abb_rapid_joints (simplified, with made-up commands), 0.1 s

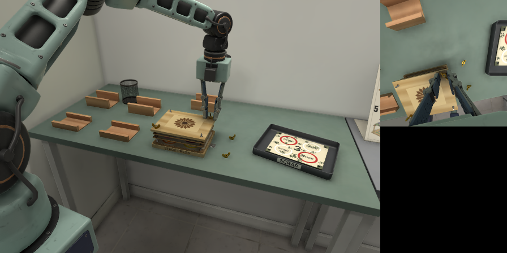R joints -16 57 -50 72 43 70 138, 629 -110 91, 0 1 -100, 12 -99 -1, 23. Torso joints 301. Base. Camera -83 -358 478, 79 36 -51, 42 -91 1
MoveAbsJ [-15.9,57.1,-49.7,72.0,43.5,69.9,138.1], v10, fine, tool0;
g_MoveTo 22.9;
Set_torso [301.5];
Set_base [0.0,0.0,0.0];

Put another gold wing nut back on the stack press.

MoveAbsJ [-16.0,55.1,-50.4,71.4,42.1,72.0,137.7], v150, fine, tool0;
Set_base [0.1,-0.1,0.0];
